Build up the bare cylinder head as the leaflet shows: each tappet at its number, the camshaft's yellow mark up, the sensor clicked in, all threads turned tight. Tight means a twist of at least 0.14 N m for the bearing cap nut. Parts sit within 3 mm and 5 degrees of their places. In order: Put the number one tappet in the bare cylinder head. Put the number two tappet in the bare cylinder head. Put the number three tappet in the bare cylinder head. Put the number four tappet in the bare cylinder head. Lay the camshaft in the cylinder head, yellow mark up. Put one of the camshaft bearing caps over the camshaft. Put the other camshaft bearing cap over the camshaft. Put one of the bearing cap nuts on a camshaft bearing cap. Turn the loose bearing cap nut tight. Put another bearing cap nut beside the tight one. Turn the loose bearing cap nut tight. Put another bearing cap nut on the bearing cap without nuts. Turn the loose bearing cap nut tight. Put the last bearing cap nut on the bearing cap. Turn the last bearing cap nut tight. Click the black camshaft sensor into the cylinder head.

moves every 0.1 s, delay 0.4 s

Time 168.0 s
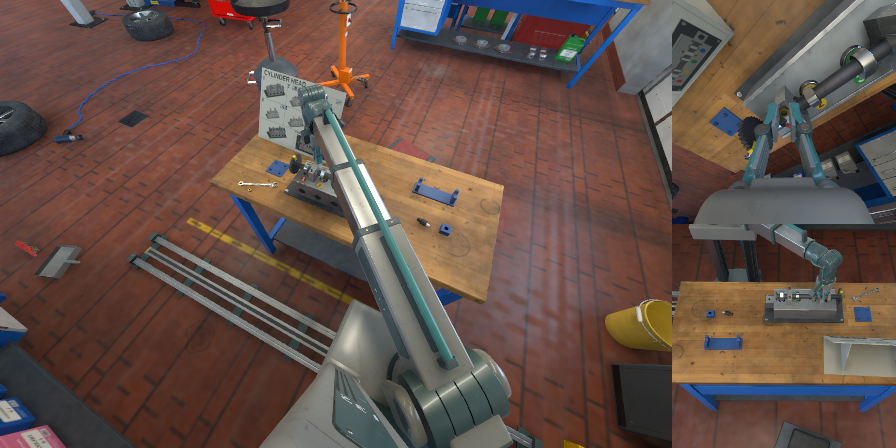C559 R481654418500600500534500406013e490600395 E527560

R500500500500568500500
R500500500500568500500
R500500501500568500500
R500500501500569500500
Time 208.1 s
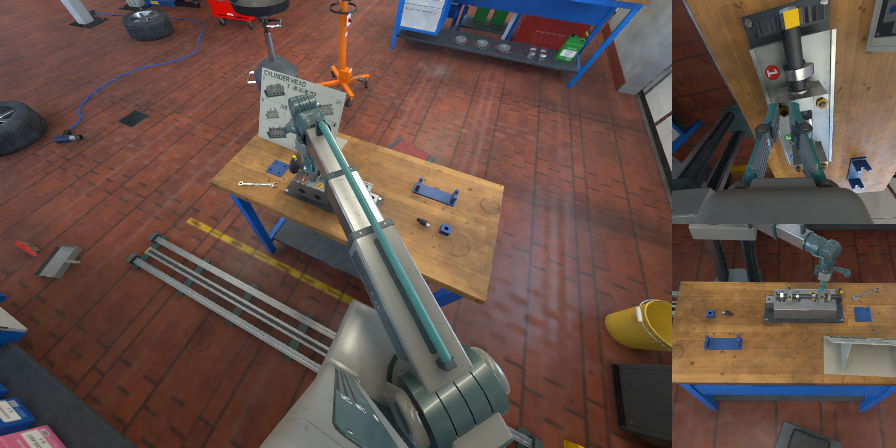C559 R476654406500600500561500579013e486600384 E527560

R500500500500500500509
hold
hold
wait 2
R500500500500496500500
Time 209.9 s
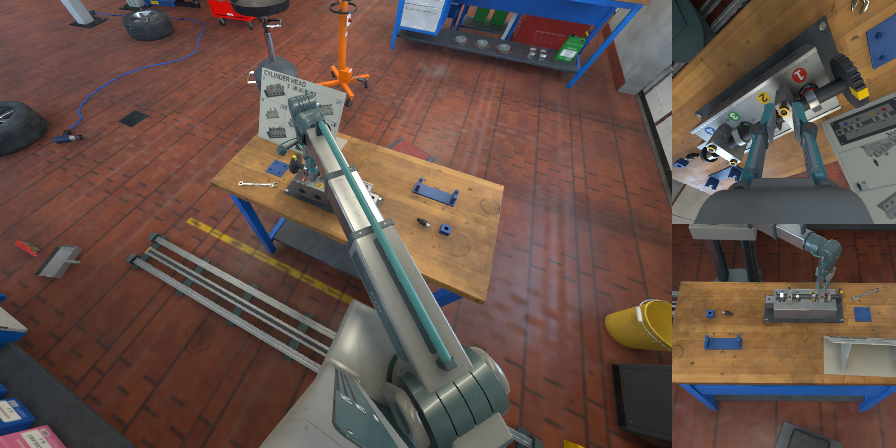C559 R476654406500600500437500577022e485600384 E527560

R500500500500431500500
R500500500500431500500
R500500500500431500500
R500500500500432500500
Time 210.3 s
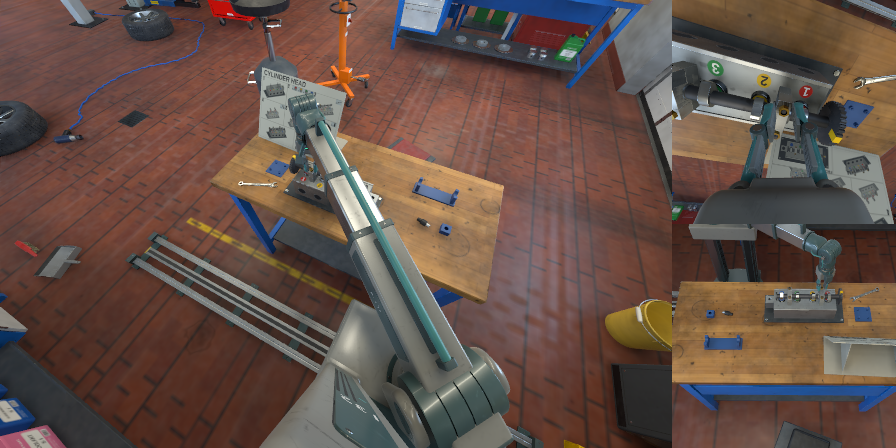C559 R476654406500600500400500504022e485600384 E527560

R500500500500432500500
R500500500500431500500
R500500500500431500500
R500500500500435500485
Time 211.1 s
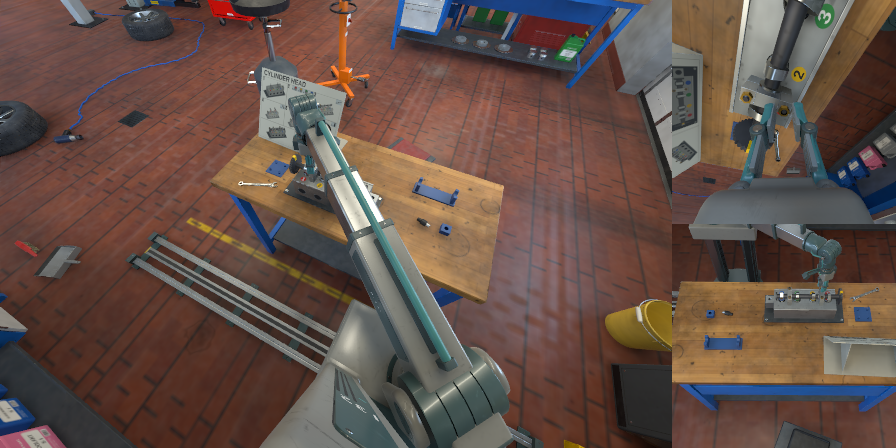C559 R476654406500600500505500400022e486600384 E527560

R500500500500526500500
R500500500500547500500
R500500500500562500500
R500500500500567500500
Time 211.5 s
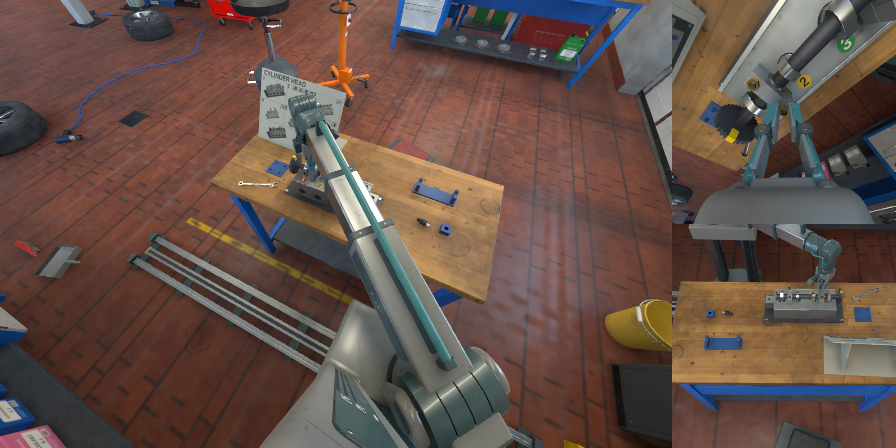C559 R476654406500600500534500406013e486600384 E527560

R500500500500568499500
R500500500500568499500
R500500500500568500500
R500500500500569500500
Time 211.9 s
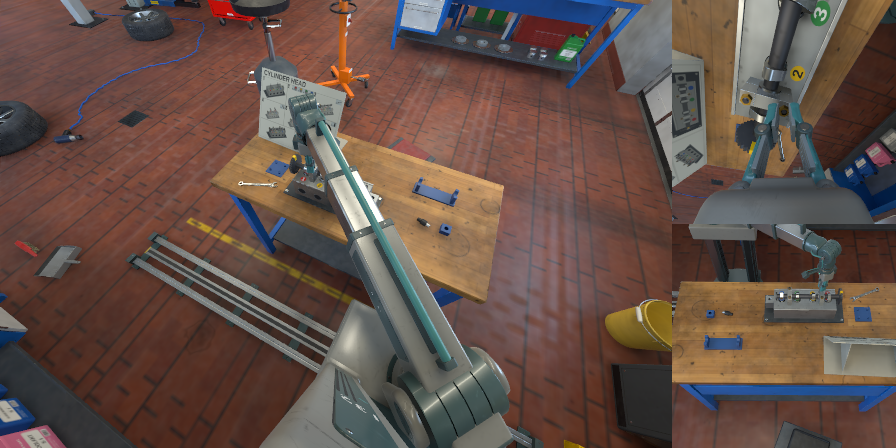C559 R476654406500600500479500402013e486600384 E527560

R500500500500569500500
R500500500500569500500
R500500500500568500500
R500500500500568500500
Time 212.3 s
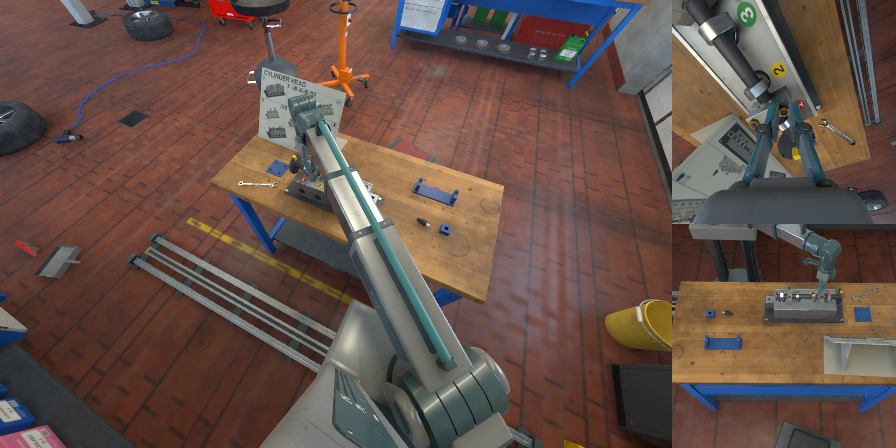C559 R476654406500600500414500449013e485600384 E527560

R500500500500568500500
R500500500500568500500
R500500500500568500500
R500500500500569500500
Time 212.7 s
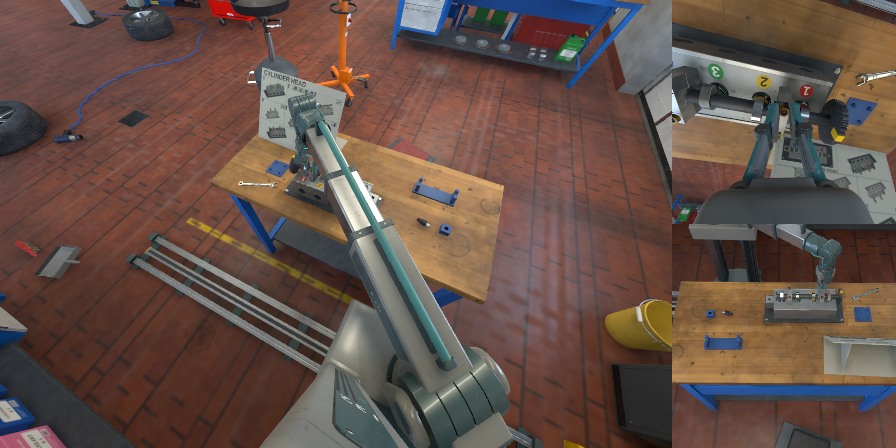C559 R476654406500600500404500529012e485600384 E527560

R500500500500569500500
R500500500500568500500
R500500500500568500500
R500500500500564500500
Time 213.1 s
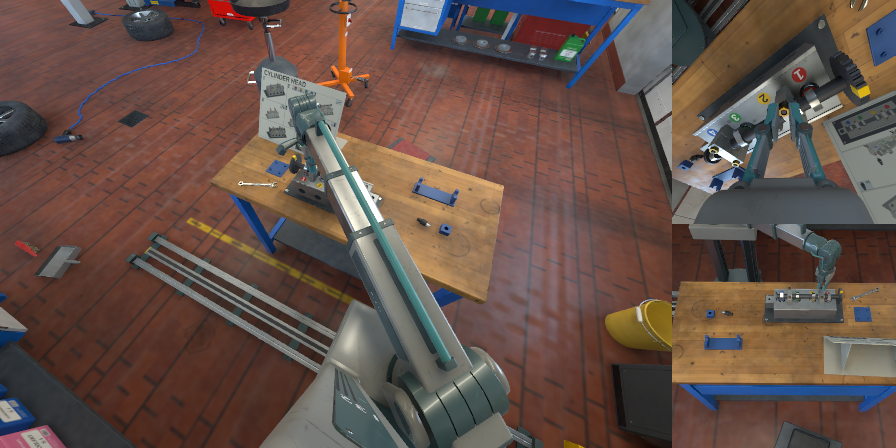C559 R476654406500600500457500590012e485600384 E527560

R500500500500546499500
hold
hold
hold
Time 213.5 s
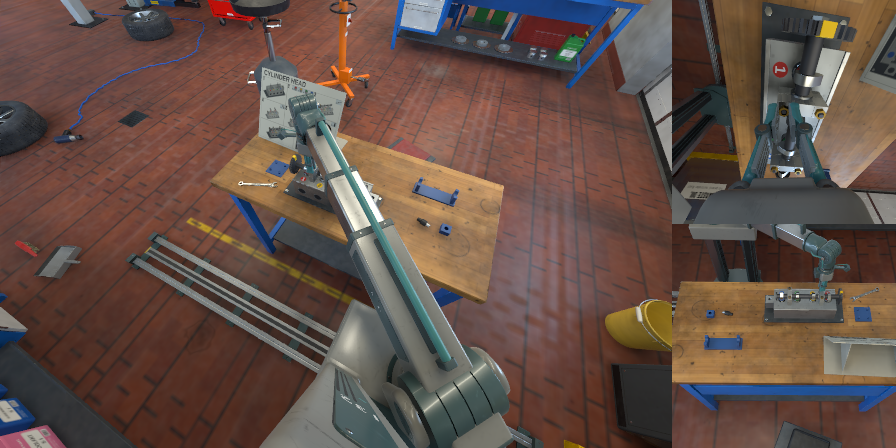C559 R476654406500600500537500593012e486600384 E527560

hold
R500500500501500500510
R500500500501500500509
hold
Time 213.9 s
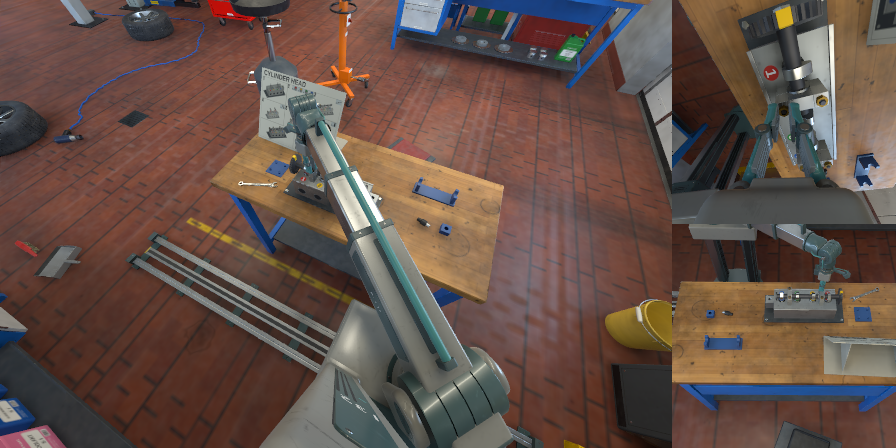C559 R476654406500600499563500577013e485600384 E527560

R500500500500500500500
R500500500500496500500
R500500500499477500500
R500500500500455500500
R500500500500439500500
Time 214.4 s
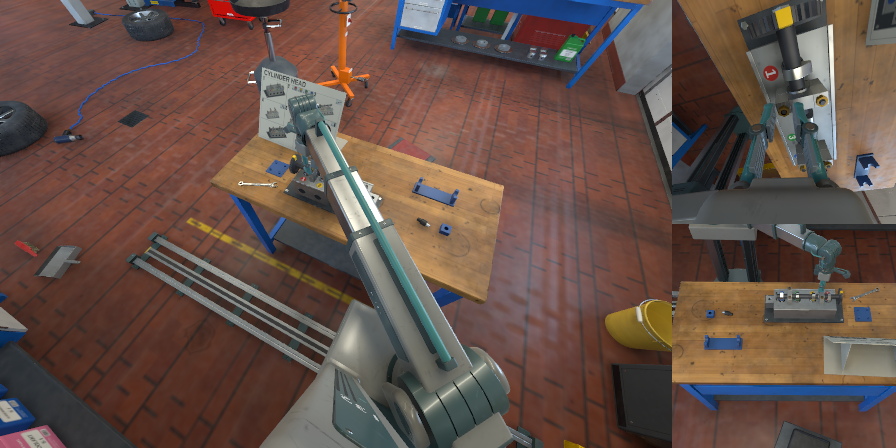C559 R476654406500600500563500577022e485600384 E527560

R500500500500433500500
R500500500500431500500
R500500500500431500500
R500500500500431500500
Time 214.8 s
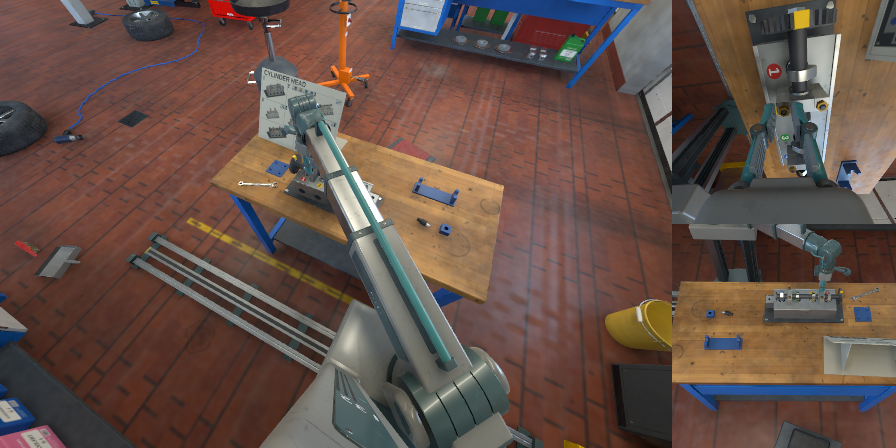C559 R476654406500600500543500590022e485600384 E527560

R500500500499431500500
R500500500499431500500
R500500500500431500500
R500500500500431500500
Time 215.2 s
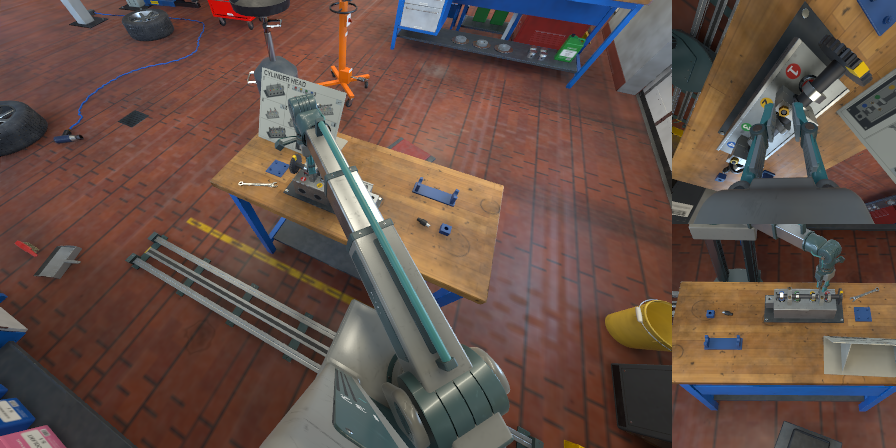C559 R476654406500600500464500593022e485600383 E527560

R500500500500431500500
R500500500500431500500
R500500500500431500500
R500500500500431500500
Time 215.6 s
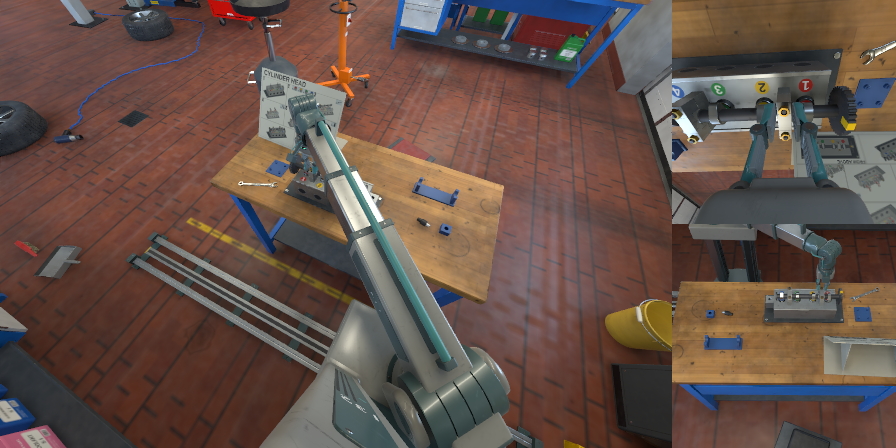C559 R476654406500600500406500535022e485600384 E527560

R500500500500431500500
R500500500500431500500
R500500500500431500500
R500500500500431500500
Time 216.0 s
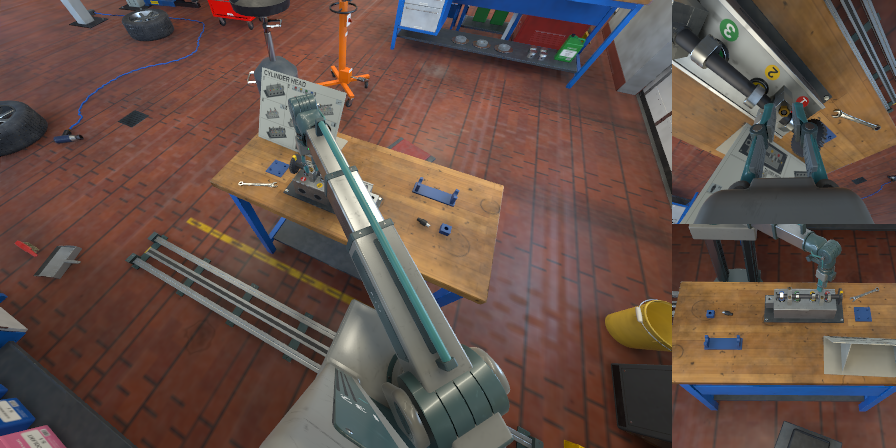C559 R476654406500600500411500454022e486600384 E527560

R500500500500435500485
R500500500500455500500
R500500500500477500500
R500500500500495500500
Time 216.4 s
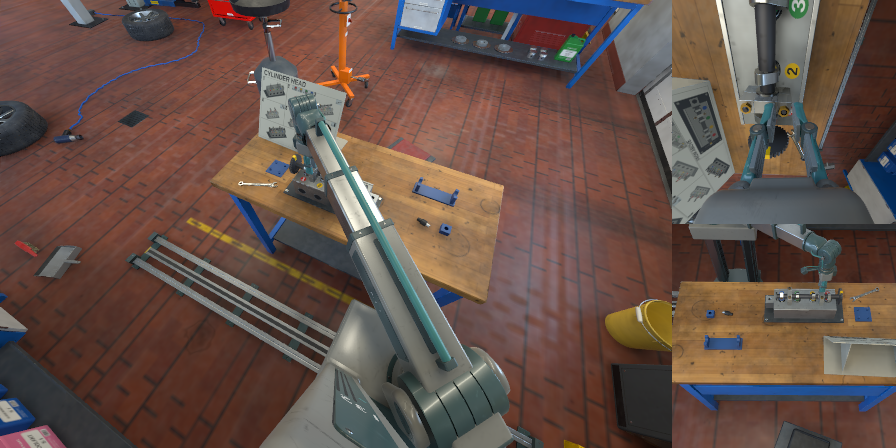C559 R476654406500600500475500403022e486600384 E527560

R500500500500506500500
R500500500500526500500
R500500500500547500500
R500500500500562500500
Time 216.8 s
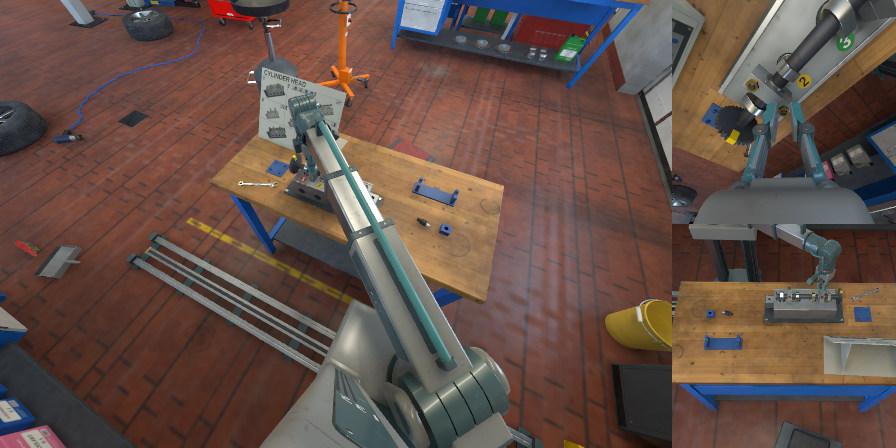C559 R476654406500600500534500406013e486600384 E527560

R500500500500567500500
R500500500500568500500
R500500500500568500500
R500500500500568500500
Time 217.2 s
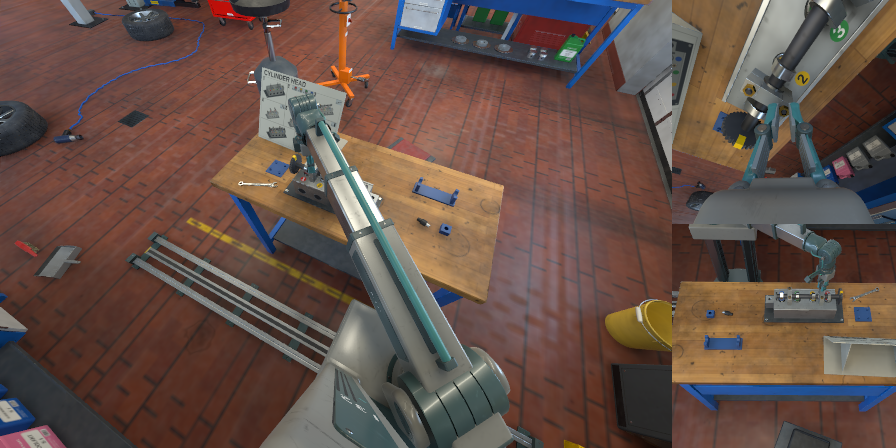C559 R476654406500600500509500400013e486600384 E527560

R500500500500568500500
R500500500500568500500
R500500500500569500500
R500500500500569500500
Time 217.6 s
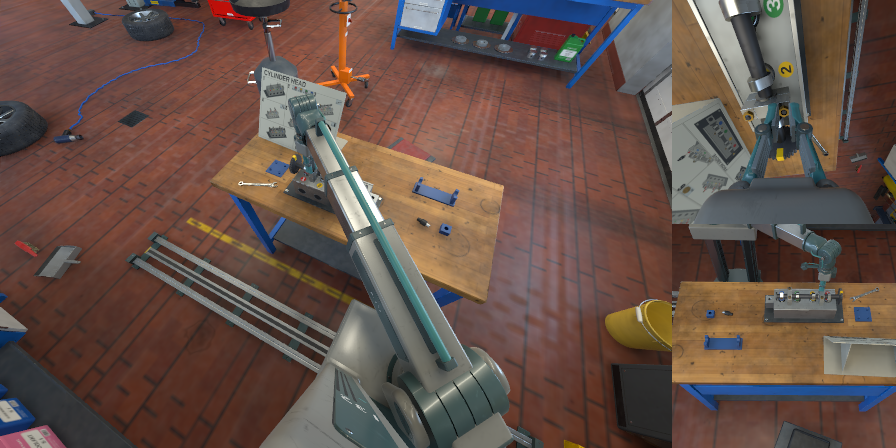C559 R476654406500600500434500425013e486600384 E527560

R500500500500568500500
R500500500500568500500
R500500500500568500500
R500500500500569500500
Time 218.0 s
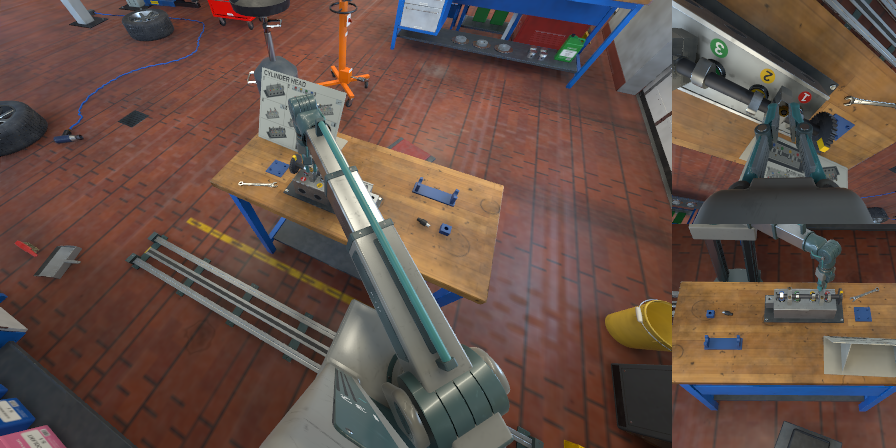C559 R476654406500600500400500498013e486600384 E527560

R500500500500568500500
R500500500500568500500
R500500500500568500500
R500500500500569500500
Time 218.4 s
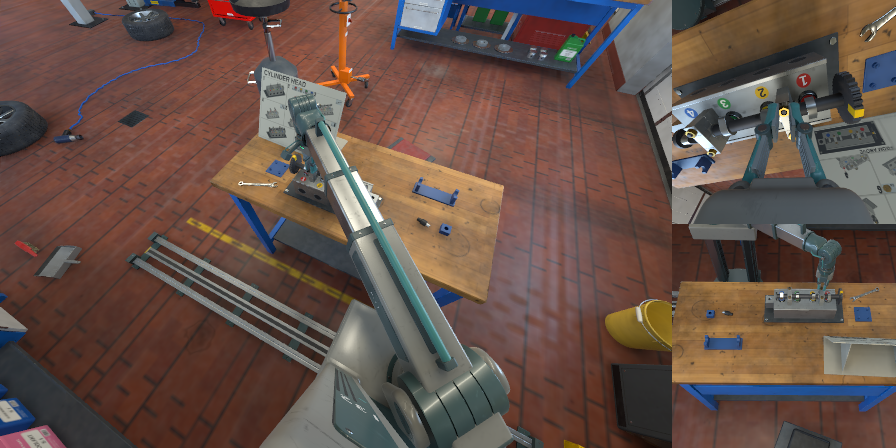C559 R476654406500600500431500573012e485601384 E527560

R500500500500565500500
R500500500500546500500
hold
hold
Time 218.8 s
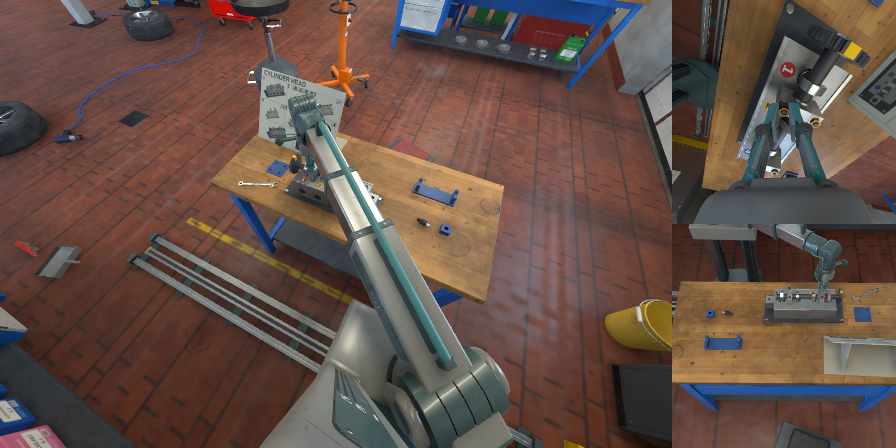C559 R476654406500600500507500600012e485601384 E527560

hold
hold
R500500500500500500510
R500500500500500500509
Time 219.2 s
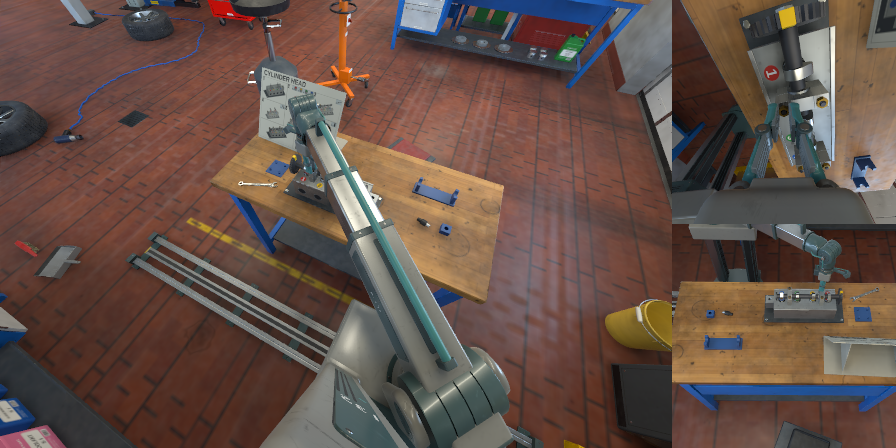C559 R476654406500600500562500578012e485601384 E527560

hold
hold
R500500500500496500500
R500500500500477500500
R500500500500455500500
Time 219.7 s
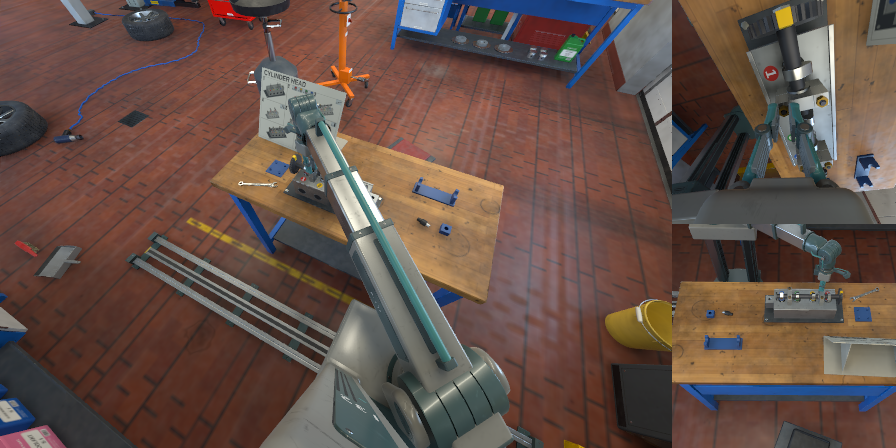C559 R476654406500600500563500577015e485601384 E527560

R500500500500439500500
R500500500500433500500
R500500500500431500500
R500500500500431500500
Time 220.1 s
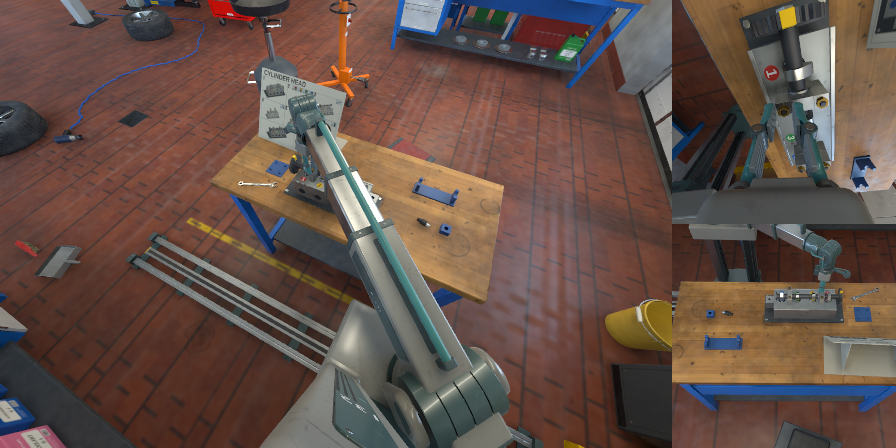C559 R476654406500600500557500582022e485601384 E527560

R500500500500431500500
R500500500500431500500
R500500500500431500500
R500500500500431500500
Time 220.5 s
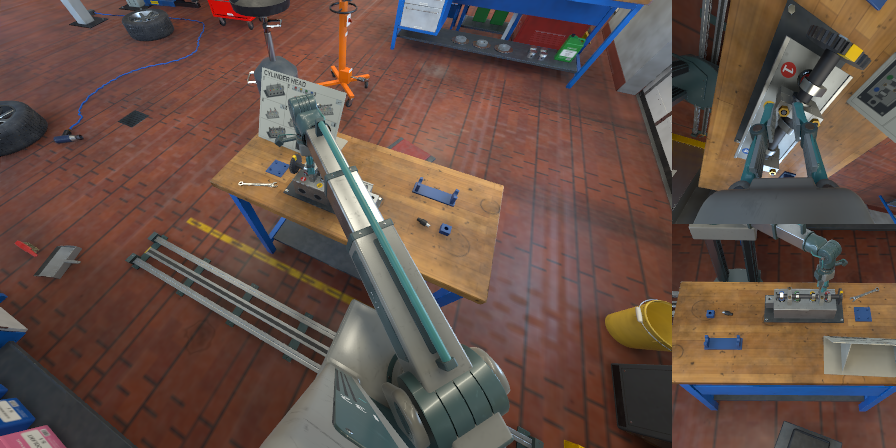C559 R476654406500600500484500599022e485601384 E527560

R500500500500431500500
R500500500500431500500
R500500500500431500500
R500500500500431500500
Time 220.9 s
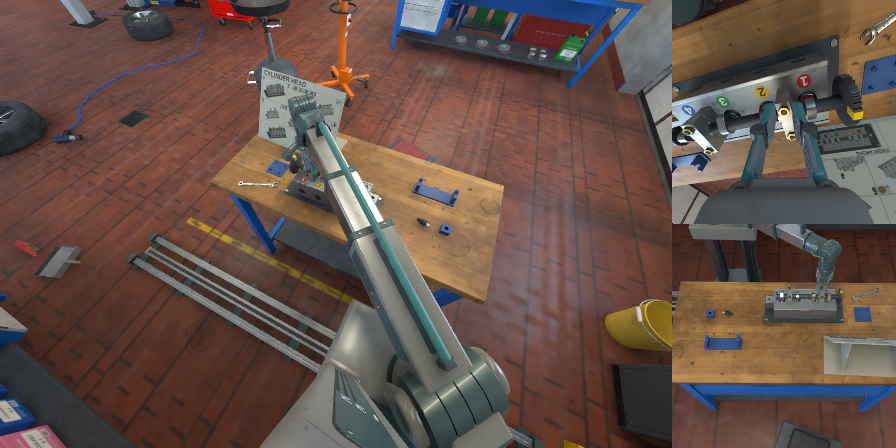C559 R476654406500600500416500554022e485601384 E527560

R500500500500431500500
R500500500500431500500
R500500500500431500500
R500500500500431499500
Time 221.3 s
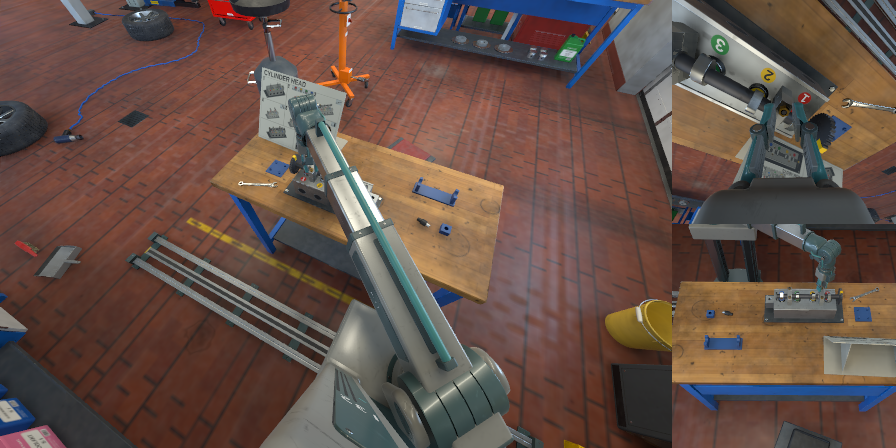C559 R476654406500600500404500473022e486601384 E527560

R500500500500431499500
R500500500500435500485
R500500500500454500500
hold
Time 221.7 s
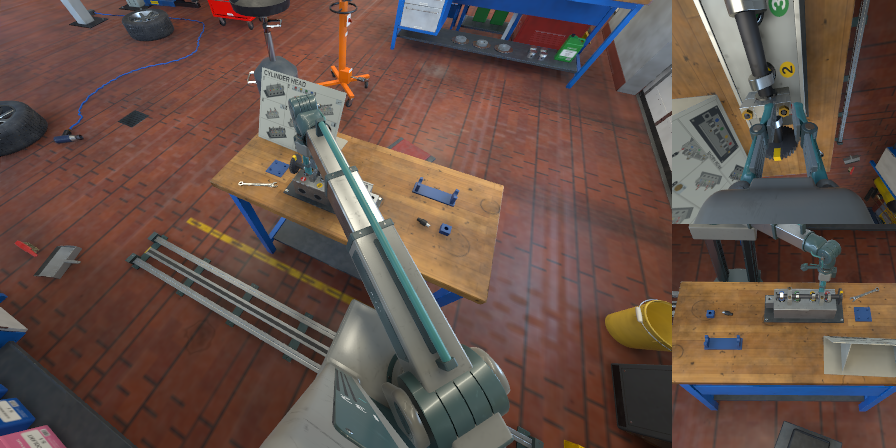C559 R476654406500600500455500410022e486601384 E527560

R500500500500495500500
R500500500500506500500
R500500500500526500500
R500500500500547500500
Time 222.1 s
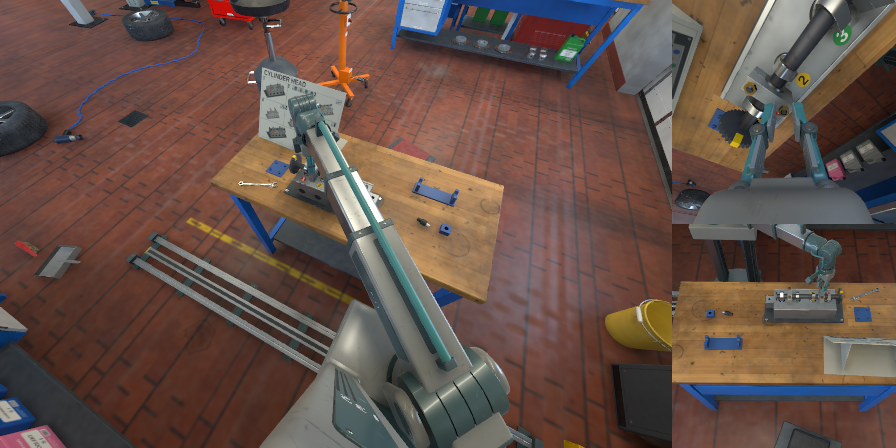C559 R476654406500600500530500404021e486601384 E527560

R500500500500562500500
R500500500500567500500
R500500500500568500500
R500500500500568500500
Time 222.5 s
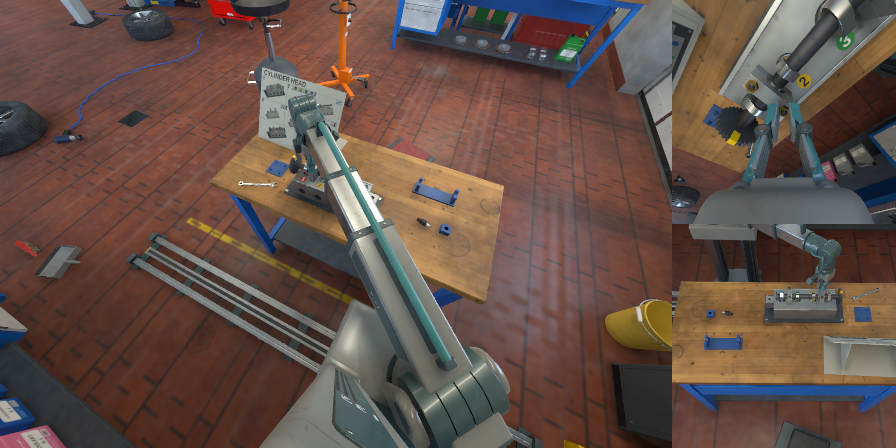C559 R476654406500600500526500403013e485601384 E527560

R500500500500568500500
R500500500500568500500
R500500500500569500500
R500500500500569500500
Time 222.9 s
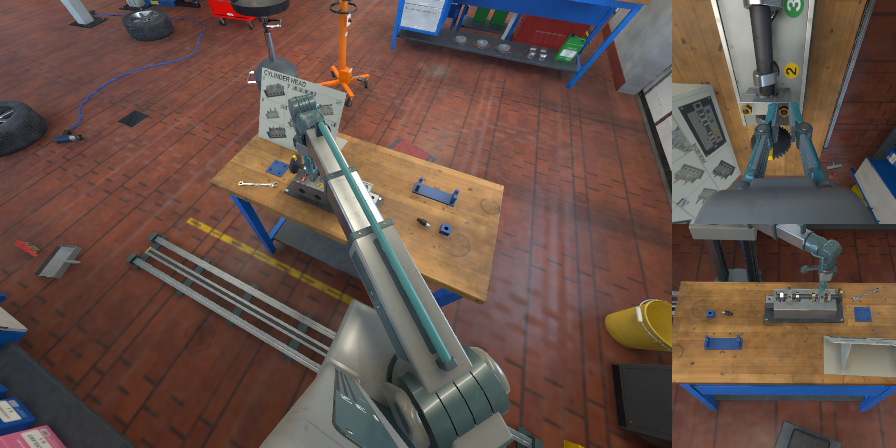C559 R476654406500600500451500413012e485601384 E527560

R500500500500569500500
R500500500500568500500
R500500500500568500500
R500500500501568500500
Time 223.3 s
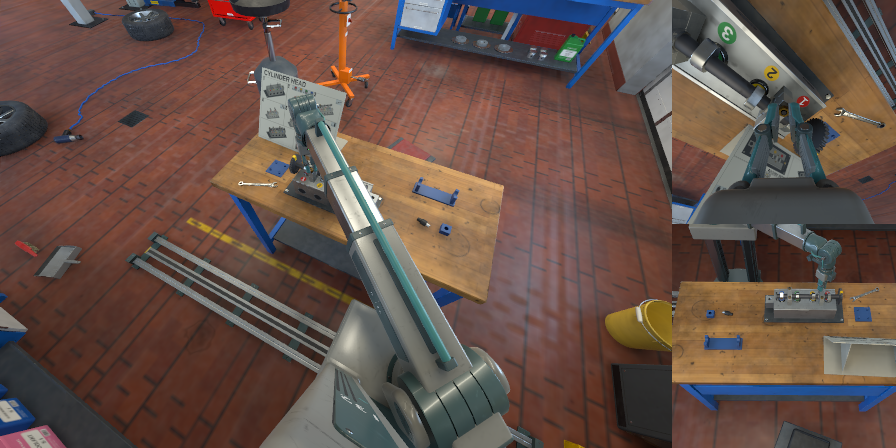C559 R476654406500600500403500477012e485601384 E527560

R500500500501568500500
R500500500501568500500
R500500500500569500500
R500500500500569500500
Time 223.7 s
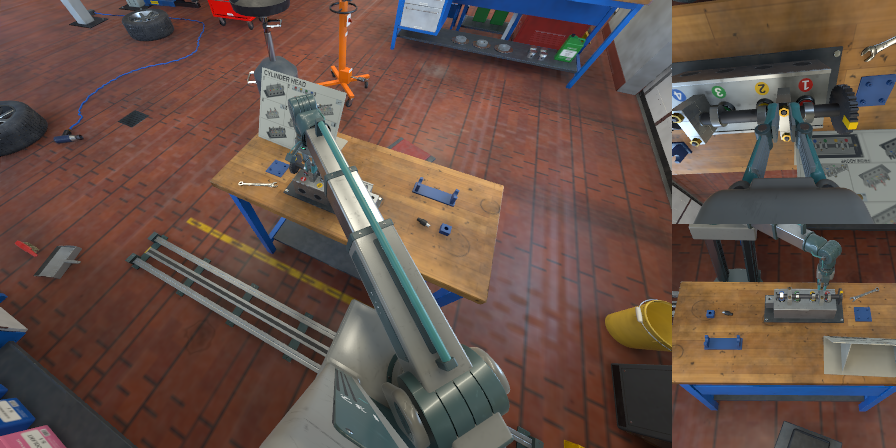C559 R476654406500600500418500557012e485601384 E527560

R500500500500569500500
R500500500500564500500
R500500500500545500500
R500500500500523500500
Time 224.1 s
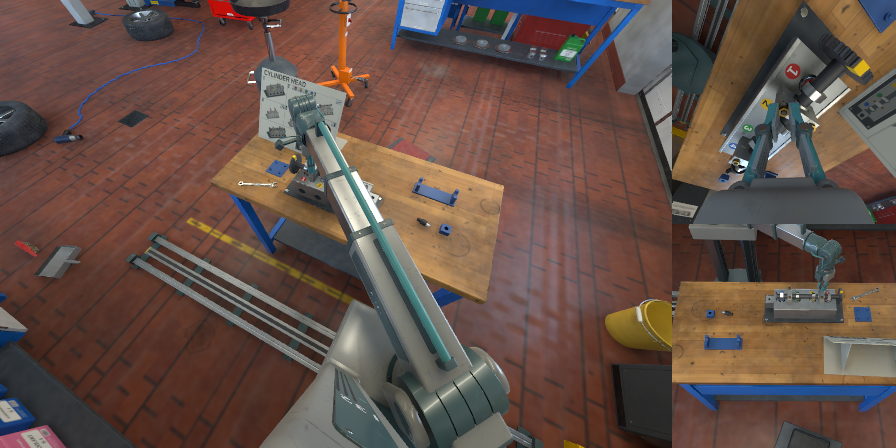C559 R476654406500600500486500599012e485601384 E527560

hold
hold
hold
R500500500500500500510
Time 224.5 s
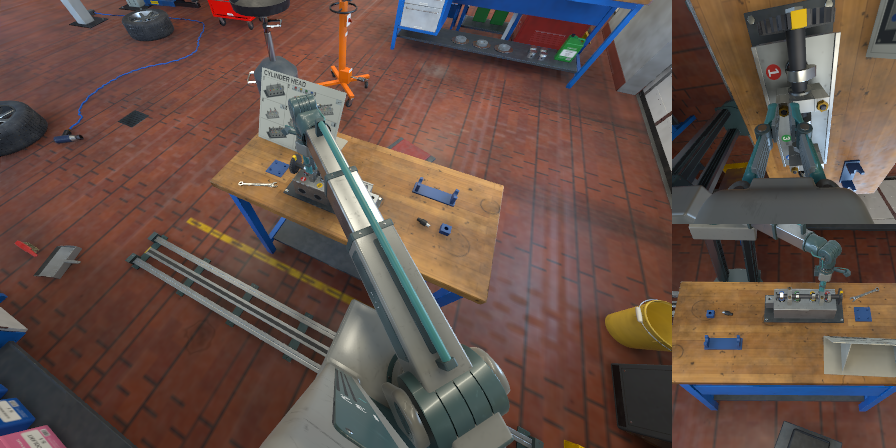C559 R476654406500600500558500581012e485601384 E527560

R500500500500500500509
hold
hold
R500500500500496500500
R500500500500477500500
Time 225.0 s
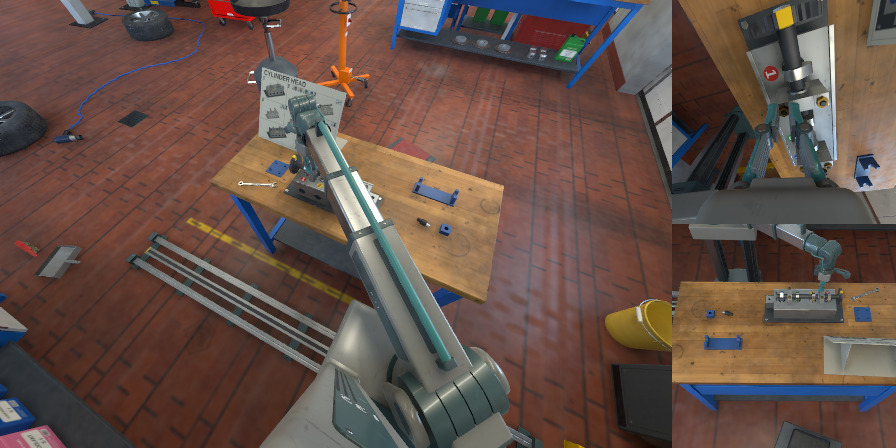C559 R476654406500600500563500578012e485601384 E527560

R500500500500455500500
R500500500500438500500
R500500500500433500500
R500500500500431500500
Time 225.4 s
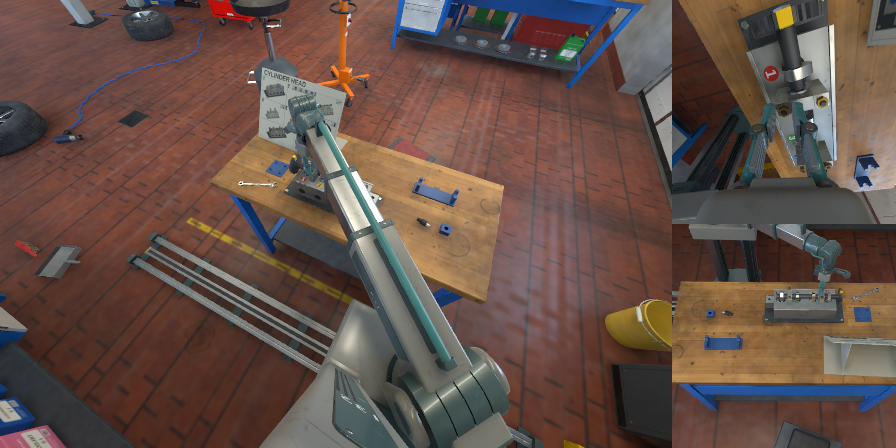C559 R476654406500600500562500578022e485601384 E527560

R500500500500431500500
R500500500500431500500
R500500500500431500500
R500500500500431500500
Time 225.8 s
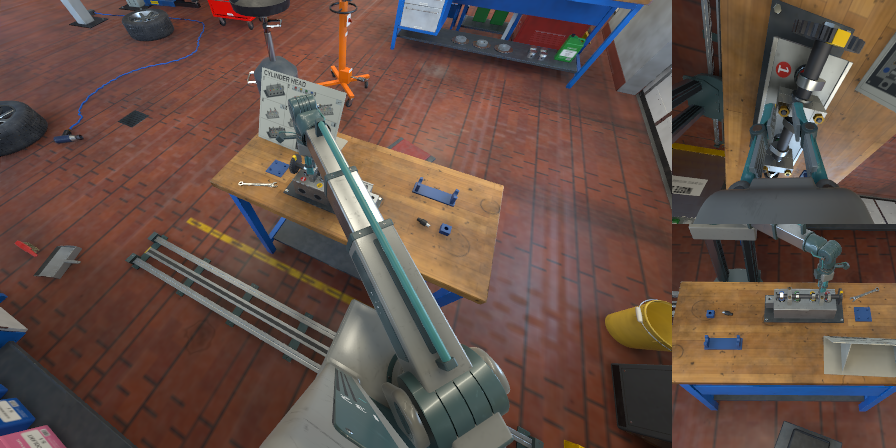C559 R476654406500600500504500600022e485601384 E527560

R500500500500431500500
R500500500500431500500
R500500500499431500500
R500500500499431500500
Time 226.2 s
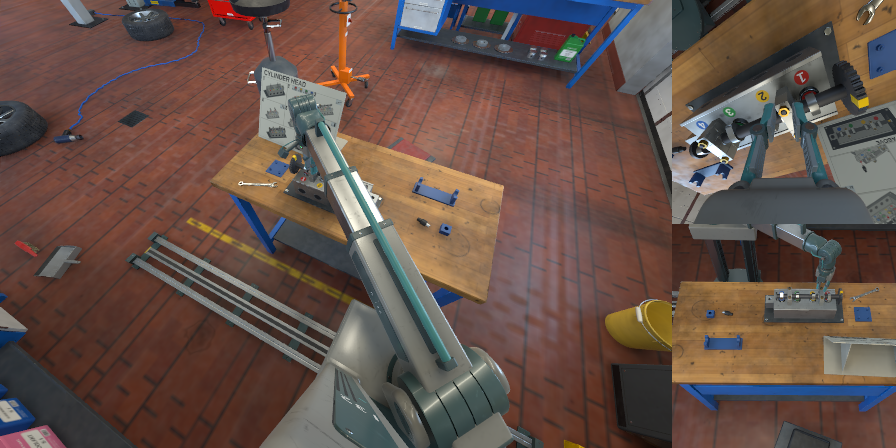C559 R476654406500600500429500570022e485601384 E527560

R500500500500431500500
R500500500500431500500
R500500500500431500500
R500500500500432500500
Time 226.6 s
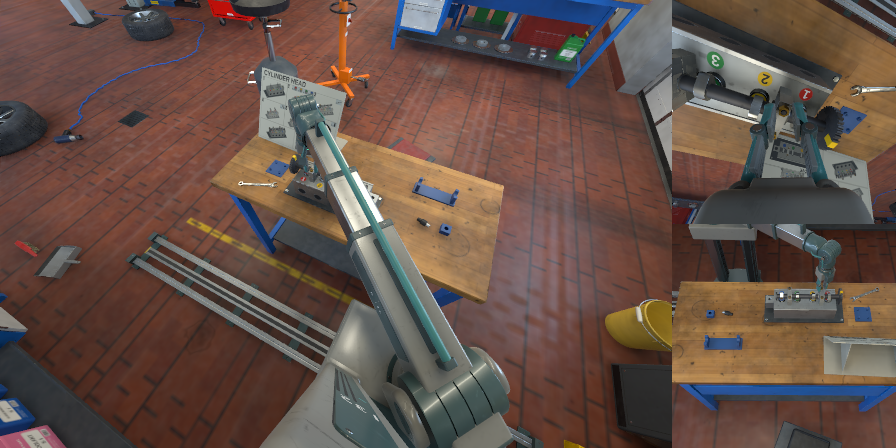C559 R476654406500600500400500494022e485601384 E527560

R500500500500432500500
R500500500500431500500
R500500500500435500485
R500500500500454500500
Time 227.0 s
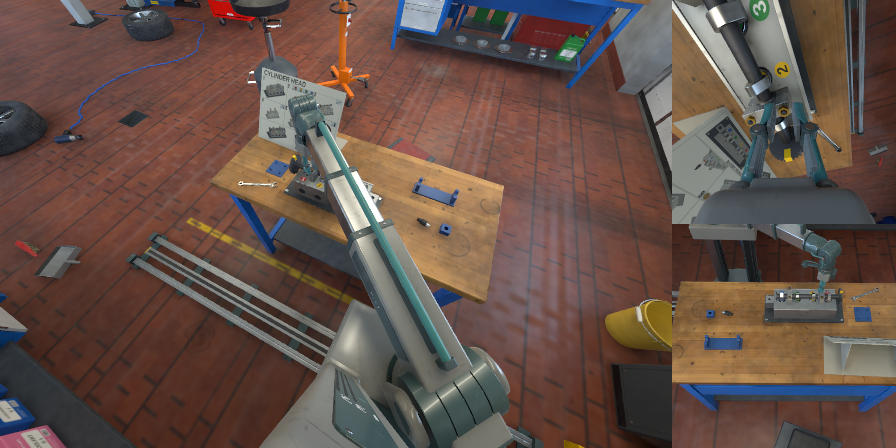C559 R476654406500600500438500421022e485601384 E527560

hold
R500500500500494500500
R500500500500506500500
R500500500500526500500
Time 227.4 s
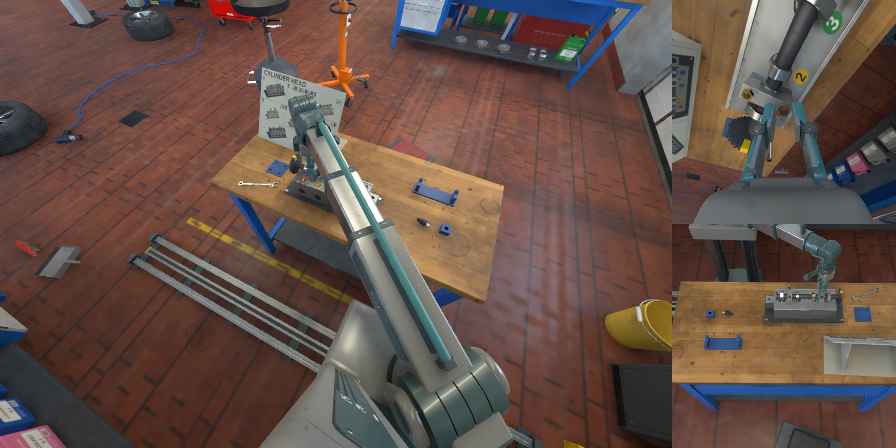C559 R476654406500600500516500401022e485601384 E527560

R500500500500547500500
R500500500500562500500
R500500500500567500500
R500500500500568500500
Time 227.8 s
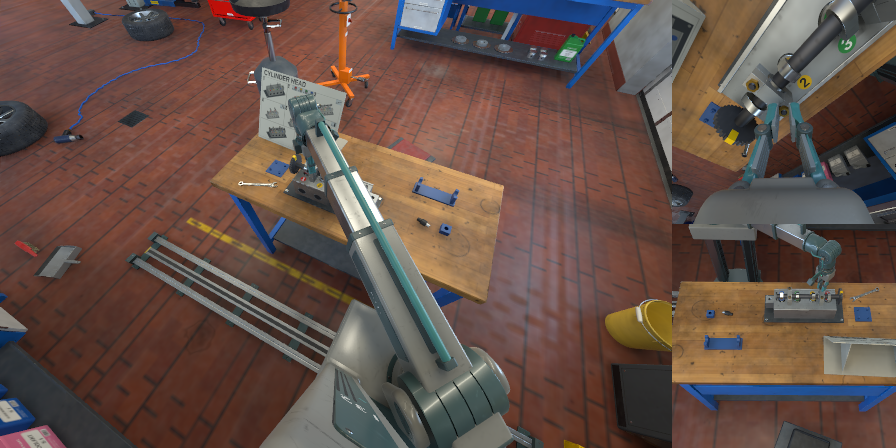C559 R476654406500600500533500406013e485601384 E527560

R500500500500568500500
R500500500500568500500
R500500500500568500500
R500500500500569500500
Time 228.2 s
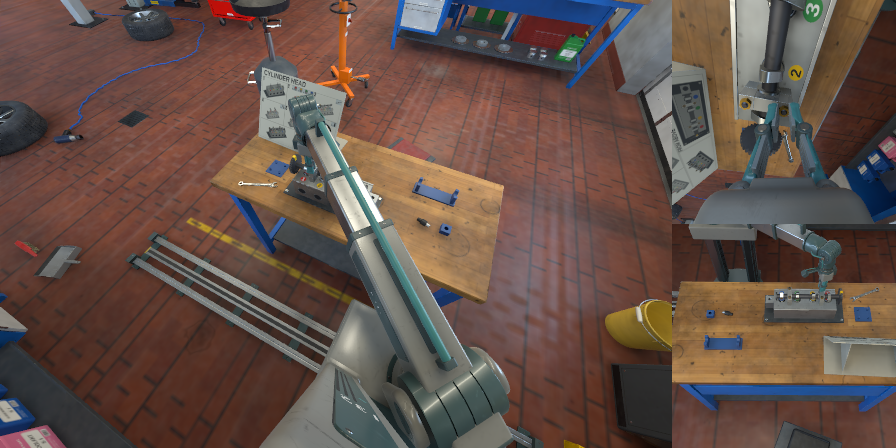C559 R476654406500600500470500405012e485601384 E527560

R500500500500569500500
R500500500500568500500
R500500500500568500500
R500500500500568500500
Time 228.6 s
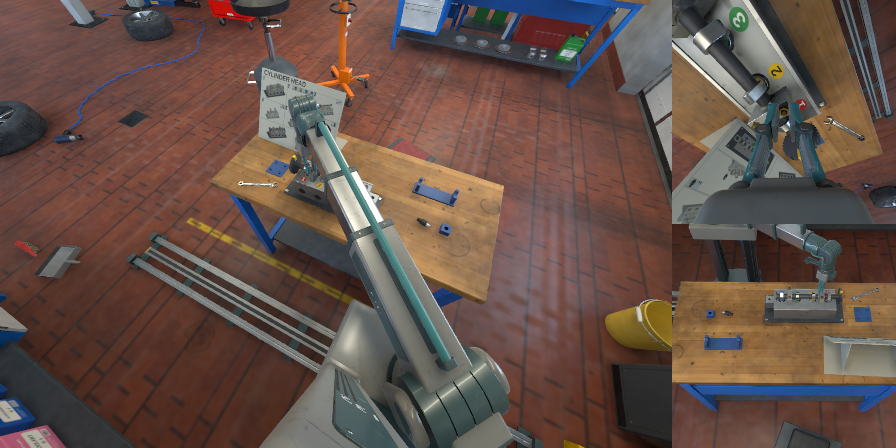C559 R476654406500600500409500458012e485601384 E527560

R500500500500569500500
R500500500500569500500
R500500500500568500500
R500500500500568500500
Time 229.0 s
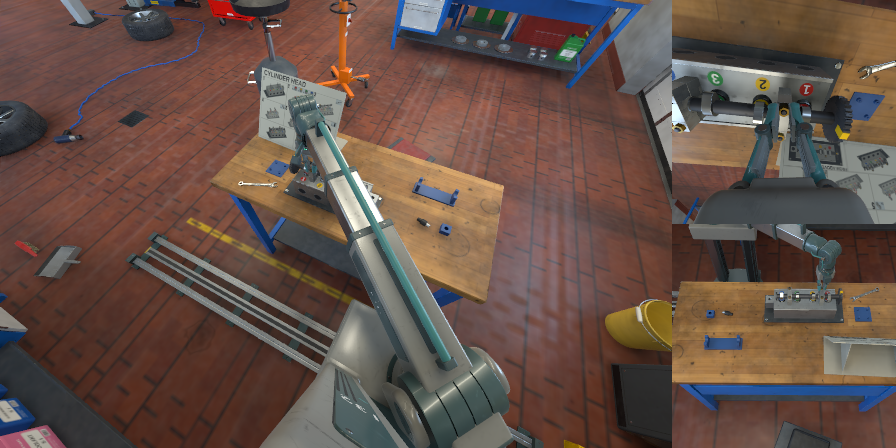C559 R476655406500600500408500538012e485601384 E527560

R500500500500568500500
R500500500501568500500
R500500500501565500500
R500500500500546499500
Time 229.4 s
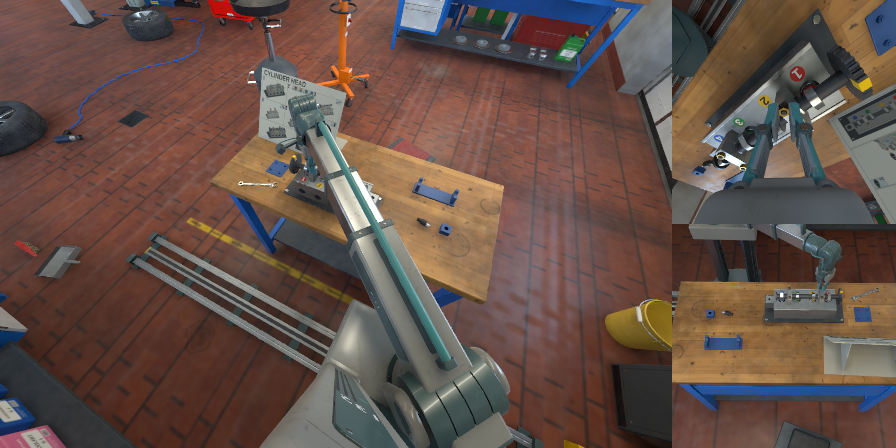C559 R476655406500600500466500594012e485601384 E527560

hold
R500500500500507500500
hold
hold
